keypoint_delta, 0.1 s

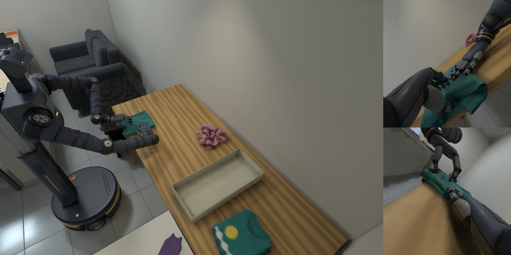R -359 1140 1076, -23 90 37, -48 -43 76, 31, tips 56 104 74, 27 144 96, 4 154 101, -17 145 97, -40 125 83. L -478 1068 1125, 46 87 19, -80 50 -32, 38, tips 15 -20 125, 21 -74 125, 4 -74 125, -13 -74 122, -28 -76 109. Base. Camera 1896, 0 69 72, 100 0 0

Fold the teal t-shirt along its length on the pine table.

R504501504499498502503503495t501500500i500500500m500499501r500500500l500500500 L500502500497501499504497502t501504500m500500500l500500500 B500500500
